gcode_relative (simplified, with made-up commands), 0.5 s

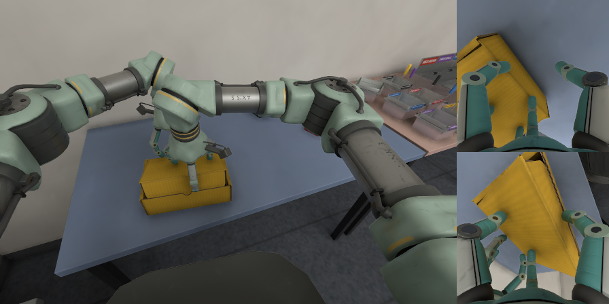R 500 4 108, 22 0 -98, -49 86 -11, 98, tips 0 -56 147, 52 30 147, -49 24 146. L 622 51 88, 0 -1 -100, 100 -1 0, 83, tips 0 50 147, 43 -25 147, -43 -26 146. Base. Camera 108 -16 524, 71 -14 -69, -19 -98 0

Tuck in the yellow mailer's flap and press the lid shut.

T1 G91 G1 X-12.6 Y-0.1 Z-20.3 A-0.1 B9.7 C-0.4 S95.0
T1 M100 (thumb) 0.0 -1.1 -0.4
T1 M100 (middle) -0.9 1.5 0.7
T2 G91 G1 X0.4 Y0.4 Z-0.3 A0.0 B0.0 C0.0 S87.6
